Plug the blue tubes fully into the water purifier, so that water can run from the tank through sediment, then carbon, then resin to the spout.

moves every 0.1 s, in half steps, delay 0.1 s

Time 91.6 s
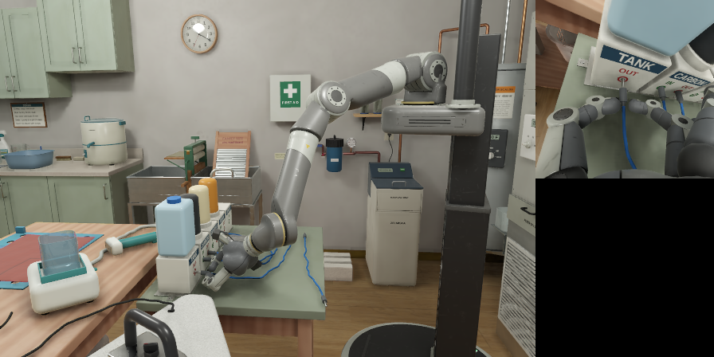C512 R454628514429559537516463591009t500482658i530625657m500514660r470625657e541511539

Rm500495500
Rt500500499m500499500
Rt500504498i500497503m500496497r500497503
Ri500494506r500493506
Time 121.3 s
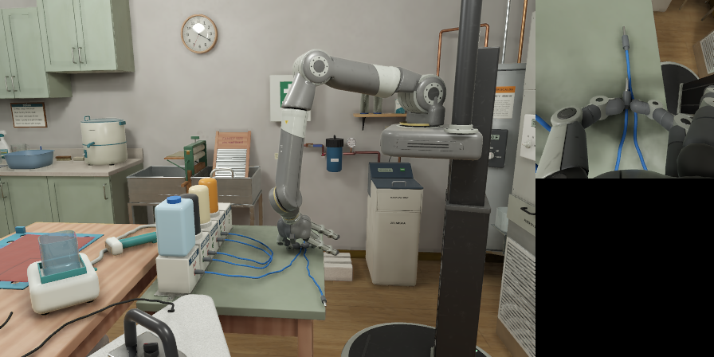C512 R525637582521581555597490478008t500487657i530625657m500519659r470622660e532486560

Rt500500499m500497499
Rt500501498i500498502m500495498r500501499
Ri500496503r500499500
Ri500496504m500495499r500499501
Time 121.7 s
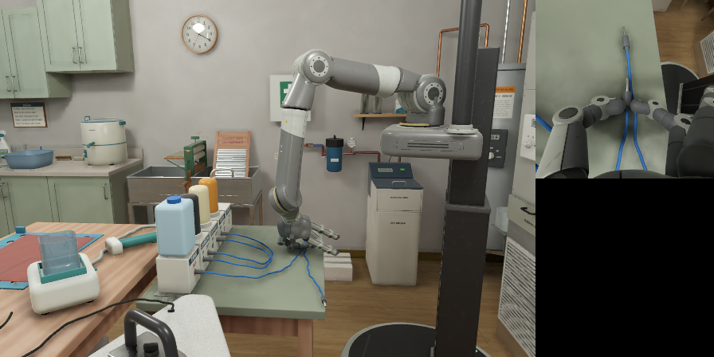C512 R525637582521581555597490478007t500488657i530625657m500518659r470621660e532486560

Rt500502499i500496503m500494498r500499500
Ri500494505r500501499
Rt500503498m500493497r500499500
Ri500494504m500492497r500494504
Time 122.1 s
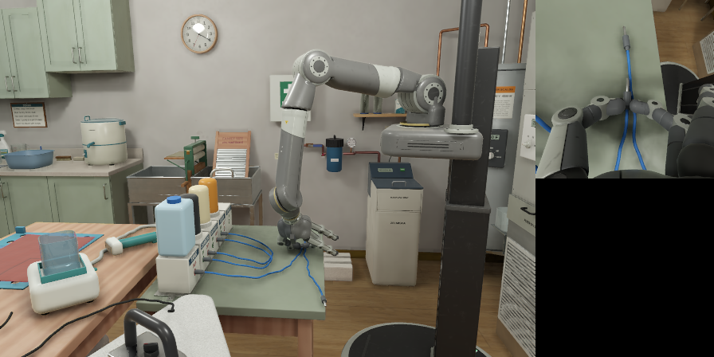C512 R525637582521581555597490478006t500488657i530619662m500518659r470618662e532486560

R498500499t500504498r500493505
R498490499i500497502m500491496r500493505
R499476497503496499500t500505497i500496503m500490496
R498460492508488498500t500506496i500493504m500489495r500494504
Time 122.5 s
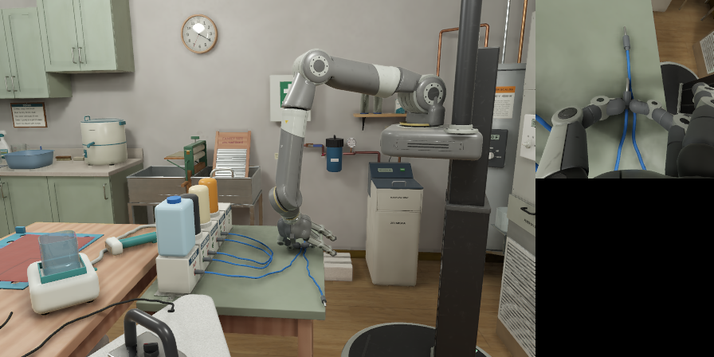C512 R525636581521581555597490478006t500488657i530613666m500517659r470612667e532485560

R494450487513480499500t500505497i500492505m500491496r500492505
R490456482515474498500t500506497i500492505m500490496r500492505
R488466481515470498500i500492505r500492504
R487476480514468500500t500507496i500492504m500488494r500494503
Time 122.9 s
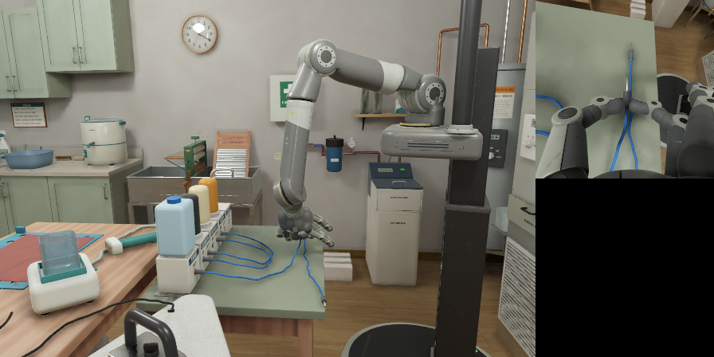C512 R523626579514576564599490491006t500488658i530605671m500517659r470605672e536479553

R487482480514468500500t500505497i500494503m500492496r500494503
R488486481514468500500t500506496i500496502m500491495r500495503
R486488482513468501500i500496502m500492496
R486490482512468503500i500497501m500491495r500497501
